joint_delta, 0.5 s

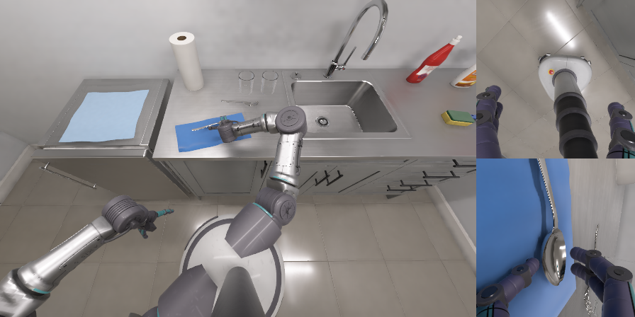R joints 130 60 33 113 -138 -63 102, 417 -350 27, 65 -44 -62, 51 -35 79, 25, tips 0 -19 96, 8 17 97, -8 17 97. L joints 126 34 69 126 115 74 -8, 250 89 52, 0 0 -100, 0 -100 0, 83, tips 0 50 96, 8 -49 97, -8 -49 97. Torso joints 283. Camera 26 -46 594, 33 -34 -88, -71 -70 0

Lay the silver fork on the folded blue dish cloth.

R558508504516549475455499t500501500i500499500m500500500
